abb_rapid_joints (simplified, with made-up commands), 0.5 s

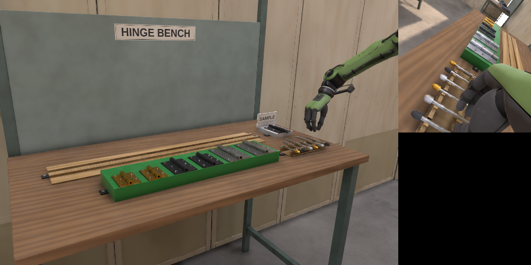R joints -46 120 76 49 82, 483 -448 80, -2 5 -100, 63 77 2, 18, tips 15 30 124, 24 64 125, 6 63 125, -10 40 66. Torso joints 652. Base. Camera 526 880 431, 31 -90 -29, -94 -33 2
MoveAbsJ [-45.6,119.6,76.4,49.2,82.0], v10, fine, tool0;
g_MoveTo 18.0;
Set_thumb [14.7,30.4,123.9];
Set_index [23.8,63.6,125.0];
Set_middle [6.1,63.3,125.5];
Set_ring [-9.8,40.3,66.0];
Set_torso [652.1];
Set_base [0.0,0.0,0.0];

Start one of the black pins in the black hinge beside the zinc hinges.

MoveAbsJ [-48.5,118.3,80.1,43.4,78.6], v80, fine, tool0;
g_MoveTo 18.1;
Set_thumb [14.7,30.2,124.0];
Set_index [23.9,63.7,125.0];
Set_middle [6.2,63.8,124.9];
Set_ring [-9.8,39.7,65.8];
